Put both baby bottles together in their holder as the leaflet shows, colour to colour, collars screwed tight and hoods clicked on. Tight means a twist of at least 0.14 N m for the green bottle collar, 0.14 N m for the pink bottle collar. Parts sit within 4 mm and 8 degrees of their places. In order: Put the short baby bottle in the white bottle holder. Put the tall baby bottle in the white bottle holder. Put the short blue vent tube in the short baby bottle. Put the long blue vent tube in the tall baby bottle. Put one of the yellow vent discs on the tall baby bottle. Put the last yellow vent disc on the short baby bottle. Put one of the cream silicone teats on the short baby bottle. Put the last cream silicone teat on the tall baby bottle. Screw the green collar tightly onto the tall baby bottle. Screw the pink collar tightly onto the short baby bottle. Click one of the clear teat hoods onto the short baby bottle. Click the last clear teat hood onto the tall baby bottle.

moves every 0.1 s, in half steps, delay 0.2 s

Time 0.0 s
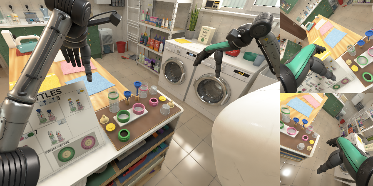C538 R578564382500600500450500586096t515488623i521606624m504606625r487607622l472604602e648573337 L457558352500600499550499414096t515512623i521394624m504394625r487393622l472396602e446564270

hold
B501498505
B502491517
B504482534
B507475549
B509469560
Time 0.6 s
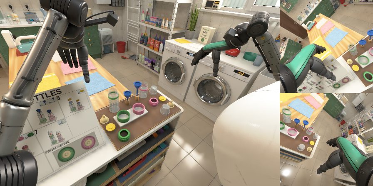C538 R574564383501600500447500585096t515488623i521606624m504606625r487607622l472604602e647573340 L454558350500600500553499415096t515512623i521394624m504394625r487393622l472396602e446563269

B510466567
B510465570
B510466567
B508470560
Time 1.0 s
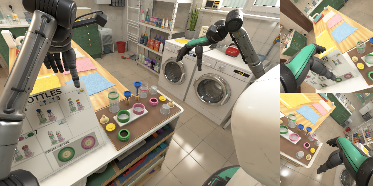C538 R559564395500600500433500574096t515488623i521606624m504606625r487607622l472604602e639573362 L447558340500600499567499426096t515512623i521394624m504394625r487393622l472396602e452564259

B506477547
B504484531
B502492514
hold
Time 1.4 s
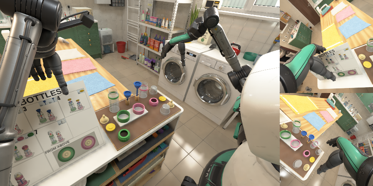C538 R543565402500600500422500562096t515488623i521606624m504606625r487607622l472604602e625573384 L441558330500600499578499438096t515512623i521394624m504394625r487393622l472396602e460564250

hold
hold
hold
L501500502
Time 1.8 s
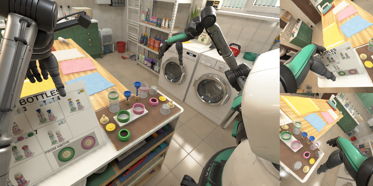C538 R541564402500600500421500561096t515488623i521606624m504606625r487607622l472604602e623573387 L440558329500600500579499439096t515512623i521394624m504394625r487393622l472396602e461564249

hold
hold
hold
hold
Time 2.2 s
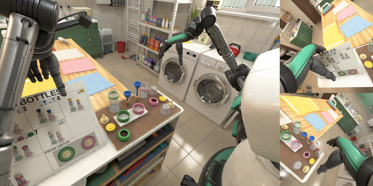C538 R541564402500600500421500561096t515488623i521606624m504606625r487607622l472604602e623573387 L440558329500600499579499439096t515512623i521394624m504394625r487393622l472396602e461564249

Ri501500500r500492501l500499501
Ri502500500m501500500r500462496l502480507
Rm502500500r502438471l505448498
Ri502500500r502448450l507438471
Rr503476452l505461452
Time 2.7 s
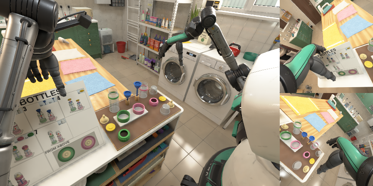C538 R541564402500600500421500561096t515488623i522605624m504606625r487592623l472598605e624573387 L440558329500600499579499439096t515512623i521394624m504394625r487393622l472396602e461564249

Rl502488464
Rl500501484
Rr500500498
Rl500501497
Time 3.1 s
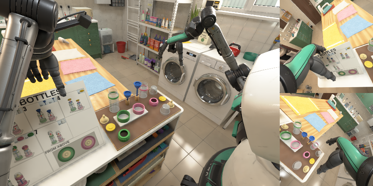C538 R541564402500600500421500561096t515488623i524605624m506606625r490540568l479538565e624573387 L440558329500600499579499439096t515512623i521394624m504394625r487393622l472396602e461564249

Li501500500r500508501l500501501
Li502500500m501500500r500538496l502520507
Lm502500500r502562471l505552498
Li502500500r502552451l507562471
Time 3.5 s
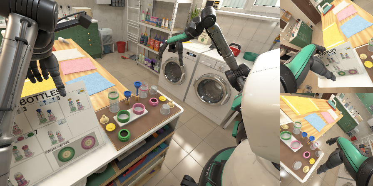C538 R541564402500600500421500561096t515488623i524605624m506606625r490540567l478539560e623573387 L440558329500600499579499439096t515512623i522395624m504394625r487399622l472397603e461564249

Lr503524452l505539452
Ll502512464
Ll500499484
hold
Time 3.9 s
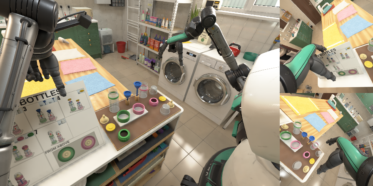C538 R541564402500600500421500561096t515488623i524605624m506606625r490540566l478539560e623573387 L440558329500600499579499439096t515512623i524395624m506394625r490460571l479462569e461564249

Lr500500499l500499497
R499500496498500501500
R495502491493502504500
R488502483487502506500e504494499
R484502478482504510500e508494497
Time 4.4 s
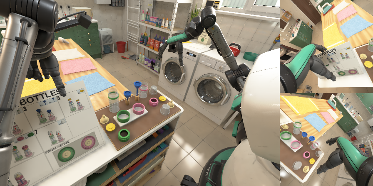C538 R541564402500600500421500561096t515488623i524605624m506606625r490540566l478539560e623573387 L440558329500600499579499439096t515512623i524395624m506394625r490460566l478461560e461564249

R482502470477506512500e509492497
R479504463469508515500e513494496
R477502457462510517500e515496495
R475500451455514517500e517494494
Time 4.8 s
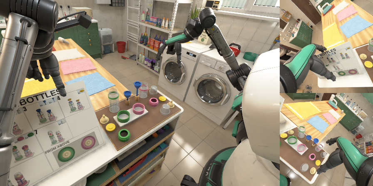C538 R538565397494599488423503563096t515488623i524605624m506606625r490540566l478539560e625572386 L440558329500600499579499439096t515512623i524395624m506394625r490460566l478461560e461563249

R474496443446516516500e519494494
R474490441440520516500e516488492
R475484439431522515500e520488491
R477476438422526512500e522488490
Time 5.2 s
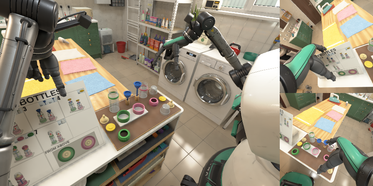C538 R532565385480589458428515568096t515488623i524605624m506606625r490540566l478540560e628570385 L440558329500600499579499439096t515512623i524395624m506394625r490460566l478461560e461564249

R478466442412530509500e524490490
R480456452403534506500e530490488
R481448462394538500500e529492486
R483442476387540496500e528492484
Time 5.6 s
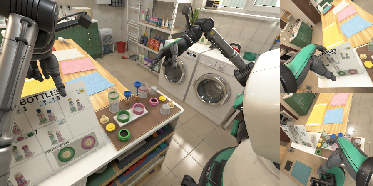C538 R526559371462553424439547563096t515488623i524605624m506606625r490540566l478540560e632568383 L440558329500600499579499439096t515512623i524395624m506394625r490460566l478461560e461563249

R485436494379540491500e530490482
R487434517371540487500e530490482
R487430542363542487500e533490478
R487428574354546493500e532492481
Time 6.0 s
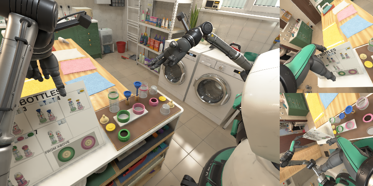C538 R522545366439488422455586523096t515488623i524605624m506606625r490540566l478540560e638566380 L440558329501600499579499439096t515512623i524395624m506394625r490460566l478461560e461563249

R490432603354548499500e528494482
R497446623363548506500e526498483
R504464632373546511500
R504484632378542514500
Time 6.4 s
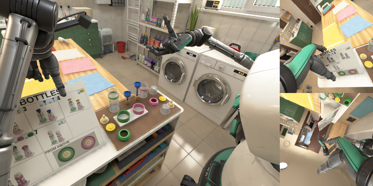C538 R518528382420442487456573448096t515488623i524605624m506606625r490540566l478540560e644565376 L440558329501600499579499439096t515512623i524395624m506394625r490460566l478461560e461564249

R497498623381538517500
R484510609386532520500
R467522589390526518500
R453536567395522514500
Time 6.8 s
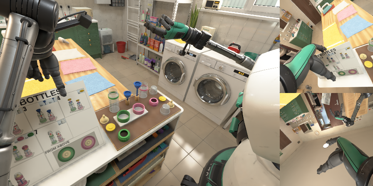C538 R519525412432458560432507427096t515488623i524605624m506606625r490540566l478540560e645565375 L440558329500600499579499439096t515512623i524395624m506394625r490460566l478461560e461564249

R447552543397518507500
R447566524401516502500
R452576508406516496500
R461580498413516492500
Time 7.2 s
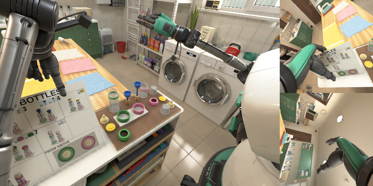C538 R511535428446512584423453457096t515488623i524605624m506606625r490540566l478540560e633568383 L440558329500600499579499439096t515512623i524395624m506394625r490460566l478461560e461564249

R475578494420518487500
R490574495427522483500
R504568494435524482500
R513562494440522480500
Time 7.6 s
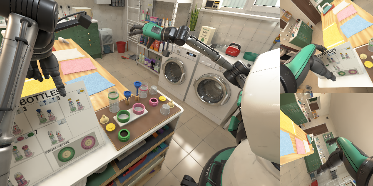C538 R503554428458564565417444502096t515488623i524605624m506606625r490540566l478540560e620570388 L440558329500600499579499439096t515512623i524395624m506394625r490460566l478461560e461564249

R518554490447522480500
R519546487453520480500
R518538485460518482500
R518532483464516482500
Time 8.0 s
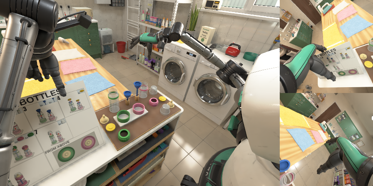C538 R506568426478591535414465538096t515488623i524605624m506606625r490540566l478540560e613570389 L440558329500600499579499439096t515512623i524395624m506394625r490460566l478461560e461564249

R517526482471514484500
R513520483477510487500
R513514487479508488500
R509510490484506491500
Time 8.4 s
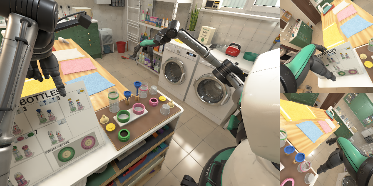C538 R510576422493599512417487554096t515488623i524605624m506606625r490540566l478540560e609570390 L440558329500600499579499439096t515512623i524395624m506394625r490460566l478461560e461564249

R506506492492504494500
R503502495497502497500
hold
hold
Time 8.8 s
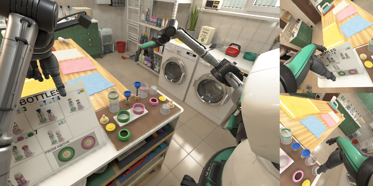C538 R513578419500600501419499559096t515488623i524605624m506606625r490540566l478540560e607570390 L440558329500600499579499439096t515512623i524395624m506394625r490460566l478461560e461564249

R501512502t500502501i500495501m500498500 L515512506506496498500t500498501i500505501m500502500e497504491
R499528503t500507501i500489501m500492500 L534528514513494496500t500493501i500511501m500508500e494516481
R497558503t500511501i500486501m500488500 L553548520523490492500t500489501i500514501m500512500e493538473
R495580504t500512501i500488500m500488500 L566560526530486490500t500488501i500510500m500512500
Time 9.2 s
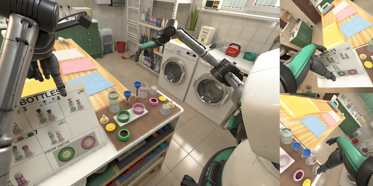C538 R513579419500600500419500559096t515488623i524604625m506606625r490540566l478540560e607570390 L441559330501600501580500439096t515512623i524396625m506394625r490460566l478461560e461564248

R494592502t500512500i500491500m500488500 L573566528532484489500t500495500i500504500m500505500
R496594501t500510500i500496500m500495500 L575568527532484487500t500495500i500501500m500505500
R497574503t500505500i500497500m500495500 L574566526532484487500t500496500i500501500m500502500
R499550503t500503500 L573564522532484489500t500484500i499508500m500508499r500500498l501500498
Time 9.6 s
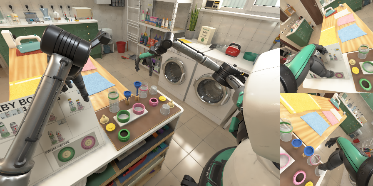C538 R512595419500600500419500559072t515502625i524587626m506591625r490540566l478540560e610574390 L454570335506598521585506448075t515499625i524410626m506407625r490460566l478461560e460574244

R500524500t500513499i499493499m500492499r500500498l501500498 L573562517532484489500t500496500i500501500m500502500r499500500l501500500
Rt500501500i500499500m500499500r500500499l501500500 L575560515533484487500t500503500i500498500r500500501
Ri500502500m501500500 L574558513533484487500m500497501r500500501
R500500500r500500501 L573558509532484489500e519558494
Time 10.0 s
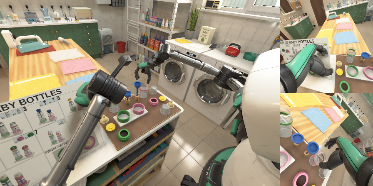C538 R511606420500600500419500559058t515511624i524583625m506585625r490540566l479540559e613577389 L470584341509590544591510460059t515489625i523415626m506413625r490460565l479460559e462588242

L573556505532484489500e521556495
L572556501532484489500e535570497
L573554496532484489500
L573554490532484489500
